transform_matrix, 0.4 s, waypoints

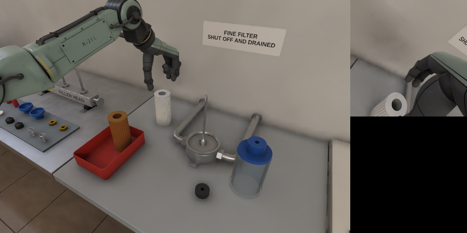R 590 -221 176, 1 0 -100, 88 -48 1, 76, tips 19 8 149, 31 104 150, 8 104 150, -13 48 79. Camera -37 -446 504, 78 22 -59, 26 -97 -2
matrix: 0.476 0.879 0.009 0.590 0.879 -0.476 0.001 -0.221 0.005 0.008 -1.000 0.176; gripper: 0.076; thumb: 0.019 0.008 0.149; index: 0.031 0.104 0.150; middle: 0.008 0.104 0.150; ring: -0.013 0.048 0.079

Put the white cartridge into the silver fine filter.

matrix: 0.476 0.879 0.009 0.589 0.879 -0.476 -0.001 -0.222 0.004 0.008 -1.000 0.165; thumb: 0.019 0.009 0.149; index: 0.031 0.103 0.150; middle: 0.008 0.103 0.150
